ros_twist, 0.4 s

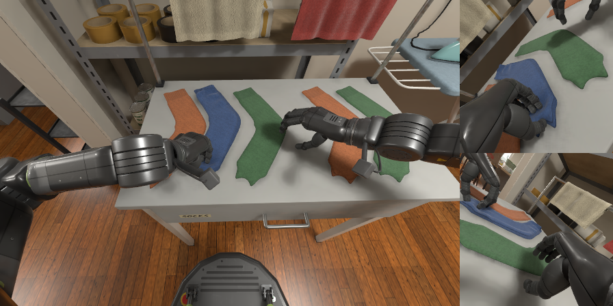R 474 -173 864, 29 35 -89, 58 68 45, 47, tips 15 16 125, 21 78 125, 4 78 125, -12 78 122, -28 80 110. L 404 72 837, 7 -3 -100, -92 37 -8, 19, tips 15 -29 124, 21 -63 126, 4 -62 125, -13 -62 122, -28 -65 109. Base. Head 0 46. Camera 154 -1 1250, 57 0 -82, 0 -100 0

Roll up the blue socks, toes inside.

right_twist: {linear: {x: 0.000, y: 0.000, z: 0.000}, angular: {x: 0.00, y: 0.00, z: 0.00}}
right_gripper: {position: 0.047}
right_thumb: {thumb_x: 0.000, thumb_y: 0.000, thumb_z: 0.000}
right_index: {index_x: 0.000, index_y: 0.000, index_z: 0.000}
right_middle: {middle_x: 0.000, middle_y: 0.000, middle_z: 0.000}
right_ring: {ring_x: 0.000, ring_y: 0.000, ring_z: 0.000}
right_little: {little_x: 0.000, little_y: 0.000, little_z: 0.000}
left_twist: {linear: {x: 0.012, y: -0.005, z: 0.000}, angular: {x: 0.00, y: -0.01, z: 0.00}}
left_gripper: {position: 0.003}
left_thumb: {thumb_x: 0.000, thumb_y: -0.014, thumb_z: 0.000}
left_index: {index_x: 0.000, index_y: 0.019, index_z: 0.001}
left_middle: {middle_x: 0.000, middle_y: 0.016, middle_z: 0.000}
left_ring: {ring_x: 0.000, ring_y: 0.019, ring_z: 0.000}
left_little: {little_x: -0.001, little_y: 0.017, little_z: 0.000}
cmd_vel: {linear: {x: 0.000, y: 0.000}, angular: {z: 0.000}}
head: {pan: 0.00, tilt: 0.00}
